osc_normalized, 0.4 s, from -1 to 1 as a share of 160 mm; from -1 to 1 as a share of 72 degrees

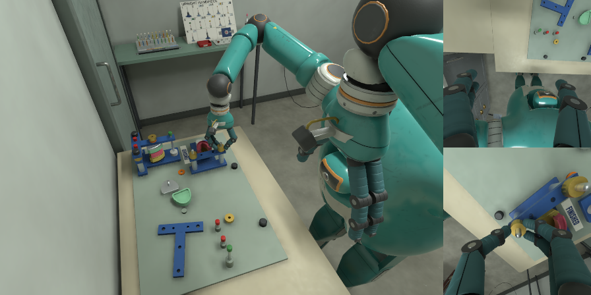R 372 -330 108, 0 0 -100, 82 -57 0, 18, tips 0 -18 145, 12 17 146, -12 18 146. L 342 146 406, 0 0 -100, 0 -100 0, 126, tips 0 75 145, 12 -74 147, -12 -74 147. Base. Camera 565 336 707, -21 -72 -66, -95 30 -2

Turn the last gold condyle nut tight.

[0.012, 0.002, -0.002, -0.001, 0.000, -0.657, 0.95, 0.000, 0.006, 0.000, 0.000, 0.000, 0.000, 0.000, 0.000, 0.000, 0.000, 0.000, 0.000, 0.000, 0.000, 0.000, -1.00, 0.000, 0.000, 0.000, 0.000, 0.000, 0.000, 0.000, 0.000, 0.000, 0.000, 0.000, 0.000]
